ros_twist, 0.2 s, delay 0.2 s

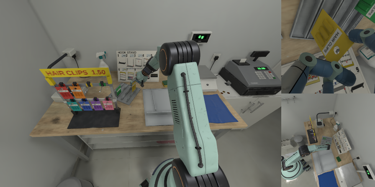R 633 -149 126, 46 28 -84, 73 42 54, 59, tips 0 29 103, 36 21 147, -36 21 146. Base. Camera 40 167 678, 60 -37 -71, -52 -85 0

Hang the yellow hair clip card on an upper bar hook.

twist: {linear: {x: -0.165, y: 0.138, z: 0.090}, angular: {x: 0.01, y: 0.42, z: -0.35}}
gripper: {position: 0.044}
thumb: {thumb_x: 0.000, thumb_y: 0.000, thumb_z: 0.000}
index: {index_x: 0.000, index_y: 0.000, index_z: 0.000}
middle: {middle_x: 0.000, middle_y: 0.000, middle_z: 0.000}
cmd_vel: {linear: {x: 0.000, y: 0.000}, angular: {z: 0.00}}
